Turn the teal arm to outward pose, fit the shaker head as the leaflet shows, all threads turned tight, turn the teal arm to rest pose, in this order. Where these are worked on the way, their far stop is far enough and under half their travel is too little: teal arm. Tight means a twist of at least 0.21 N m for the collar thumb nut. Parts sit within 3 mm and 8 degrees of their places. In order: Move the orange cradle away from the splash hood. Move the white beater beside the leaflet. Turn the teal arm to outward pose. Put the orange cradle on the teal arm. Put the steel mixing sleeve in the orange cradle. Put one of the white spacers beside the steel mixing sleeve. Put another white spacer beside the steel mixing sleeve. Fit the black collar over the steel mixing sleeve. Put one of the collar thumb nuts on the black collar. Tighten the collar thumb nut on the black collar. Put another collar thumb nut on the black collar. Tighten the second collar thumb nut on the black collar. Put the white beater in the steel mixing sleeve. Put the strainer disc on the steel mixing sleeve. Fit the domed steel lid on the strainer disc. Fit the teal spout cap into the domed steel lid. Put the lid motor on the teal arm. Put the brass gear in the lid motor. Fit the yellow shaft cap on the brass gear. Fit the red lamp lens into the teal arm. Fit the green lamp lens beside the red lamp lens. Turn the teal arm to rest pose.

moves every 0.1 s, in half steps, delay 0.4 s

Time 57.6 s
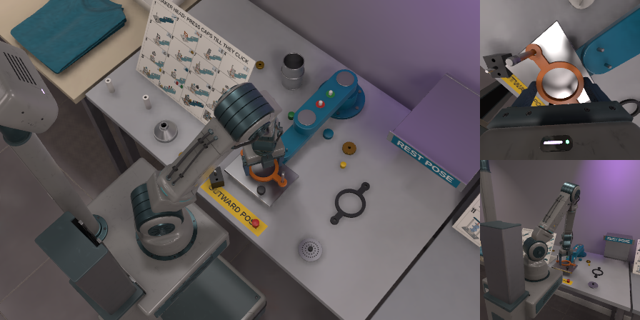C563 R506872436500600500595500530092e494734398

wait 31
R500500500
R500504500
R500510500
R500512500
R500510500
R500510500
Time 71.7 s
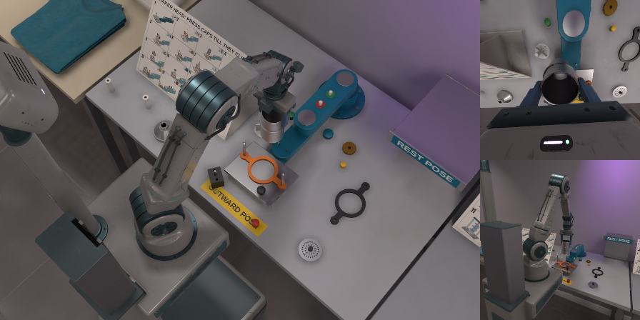C563 R512836456500600501576501435070e476725398

R491542473
R496538488
R498528496e531510503
R501512498e521506501
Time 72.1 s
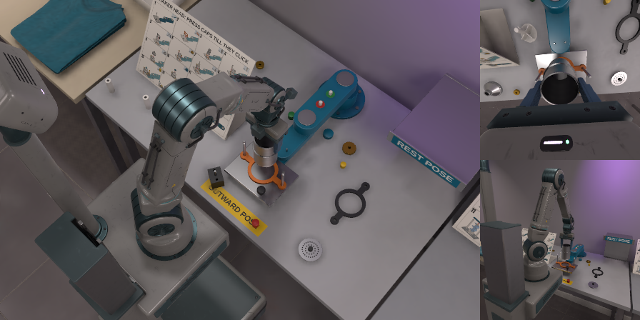C563 R507840438500600501574500433070e467720390

R501502498e507502500
Re499502502
hold
hold
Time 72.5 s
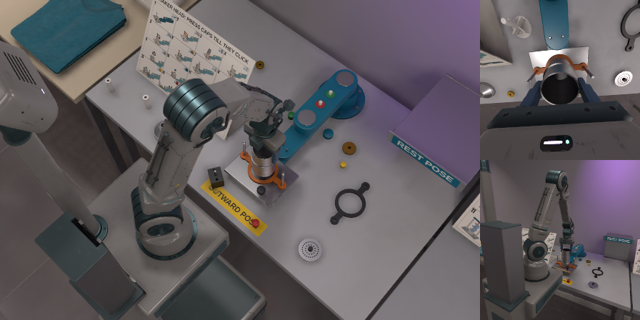C563 R507848436500600500574500433070e472721391

R498498499
R496502500
R494504498
R497506498
R498506499
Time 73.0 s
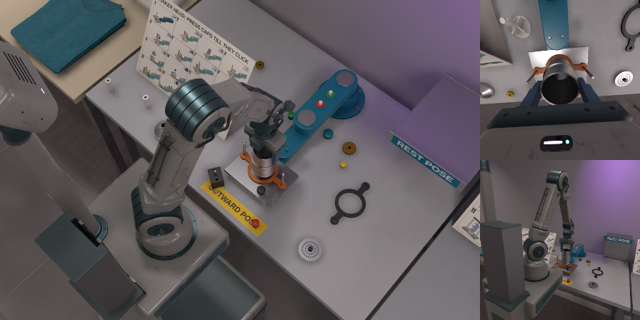C563 R507848436500600500574500433070e472722391

R498506499
R500506500
R500506500
R500508500
